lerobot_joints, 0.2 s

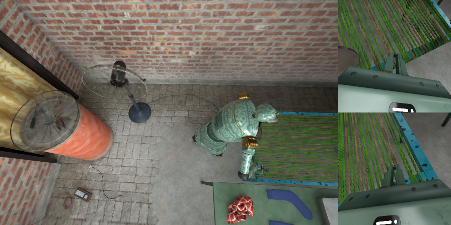R joints 10 59 -32 103 -1 -39 -91, 506 -417 491, 71 -10 -69, -13 -99 1, 9. L joints 51 4 -91 86 6 -70 -93, 462 -130 489, 60 -39 -70, -55 -83 0, 9. Torso joints 99. Base. Camera -495 -583 2359, -7 40 -91, 100 8 -4
{"right_j1.pos": 9.9, "right_j2.pos": 59.4, "right_j3.pos": -31.7, "right_j4.pos": 102.7, "right_j5.pos": -1.4, "right_j6.pos": -39.5, "right_j7.pos": -90.8, "right_grip.pos": 8, "left_j1.pos": 51.4, "left_j2.pos": 3.7, "left_j3.pos": -90.7, "left_j4.pos": 85.6, "left_j5.pos": 6.0, "left_j6.pos": -69.5, "left_j7.pos": -93.0, "left_grip.pos": 8, "t1.pos": 98.8, "forward.pos": 0.0, "left.pos": 0.0, "turn_left.pos": 0.0}

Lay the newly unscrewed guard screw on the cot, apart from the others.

{"right_j1.pos": 9.8, "right_j2.pos": 57.3, "right_j3.pos": -31.3, "right_j4.pos": 100.8, "right_j5.pos": -3.7, "right_j6.pos": -38.8, "right_j7.pos": -90.1, "right_grip.pos": 0, "left_j1.pos": 51.7, "left_j2.pos": 1.8, "left_j3.pos": -91.1, "left_j4.pos": 81.9, "left_j5.pos": 5.3, "left_j6.pos": -67.3, "left_j7.pos": -92.9, "left_grip.pos": 0, "t1.pos": 98.7, "forward.pos": 0.2, "left.pos": 0.0, "turn_left.pos": 0.0}
